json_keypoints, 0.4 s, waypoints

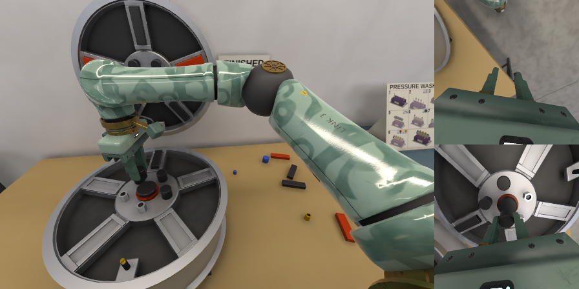R 556 -41 238, 0 0 -100, -78 62 0, 29. L 385 423 269, -1 0 -100, -28 96 0, 35. Base. Head -32 34. Camera 187 -46 528, 71 -44 -56, -52 -85 0
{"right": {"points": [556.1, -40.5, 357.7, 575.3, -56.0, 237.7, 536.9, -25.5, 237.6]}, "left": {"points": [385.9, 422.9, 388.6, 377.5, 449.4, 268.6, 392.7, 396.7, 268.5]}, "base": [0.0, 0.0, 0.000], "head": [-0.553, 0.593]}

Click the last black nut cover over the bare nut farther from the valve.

{"right": {"points": [555.1, 11.5, 339.9, 563.8, 6.1, 219.9, 546.7, 17.4, 219.9]}, "left": {"points": [385.7, 422.5, 388.5, 377.4, 448.8, 268.6, 392.5, 396.1, 268.5]}, "base": [0.1, 0.1, 0.001]}
